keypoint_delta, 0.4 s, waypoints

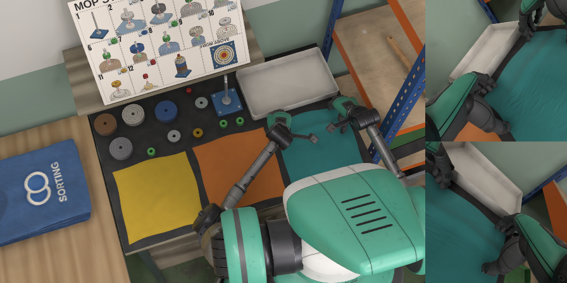R 351 1694 835, 1 100 2, -31 -1 95, 78, tips 15 0 124, 21 93 125, 4 93 125, -13 94 122, -27 92 108. L 167 1695 786, 1 100 1, -13 1 -99, 78, tips 15 0 124, 21 -94 125, 4 -92 125, -13 -94 122, -28 -95 107. Base. Camera 1709, -4 91 41, 100 4 0

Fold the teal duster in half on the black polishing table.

R500505501492500522508502474t500513500i500486500m500488500r500487500l500494501 L500504502503499519497502473t500489500i500514500m500512500r500513500l501512503 B500500500
